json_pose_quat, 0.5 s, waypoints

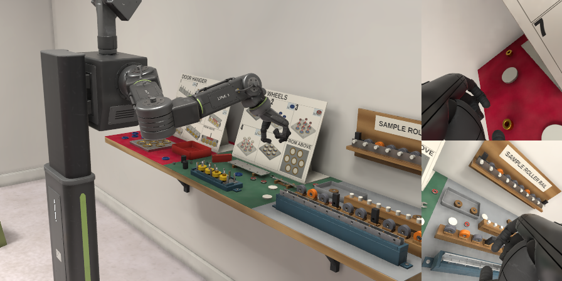R 330 -531 224, 0 -1 -100, 91 -42 0, 12, tips 14 22 91, 14 57 92, 6 36 62, -8 34 55, -18 33 50. L 575 581 31, -1 -1 -100, -98 -17 1, 21, tips 14 -16 91, 14 -63 91, 5 -37 62, -8 -34 55, -18 -33 50. Base. Camera -695 -1612 640, 57 78 -27, 81 -59 1
{"right": {"position": [0.330, -0.531, 0.224], "rotation": [0.002, 0.844, 0.537, -0.002], "gripper": 0.012, "thumb": [0.014, 0.022, 0.091], "index": [0.014, 0.057, 0.092], "middle": [0.006, 0.036, 0.062], "ring": [-0.008, 0.034, 0.055], "little": [-0.018, 0.033, 0.050]}, "left": {"position": [0.575, 0.581, 0.031], "rotation": [0.005, 0.766, -0.643, 0.000], "gripper": 0.021, "thumb": [0.014, -0.016, 0.091], "index": [0.014, -0.063, 0.091], "middle": [0.005, -0.037, 0.062], "ring": [-0.008, -0.034, 0.055], "little": [-0.018, -0.033, 0.050]}, "base": [0.000, 0.000, 0.000]}

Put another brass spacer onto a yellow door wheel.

{"right": {"rotation": [0.001, 0.844, 0.537, -0.002], "ring": [-0.008, 0.034, 0.056], "little": [-0.017, 0.032, 0.050]}, "left": {"position": [0.575, 0.581, 0.008], "rotation": [0.002, 0.768, -0.641, 0.000], "index": [0.013, -0.063, 0.091], "little": [-0.017, -0.033, 0.050]}}
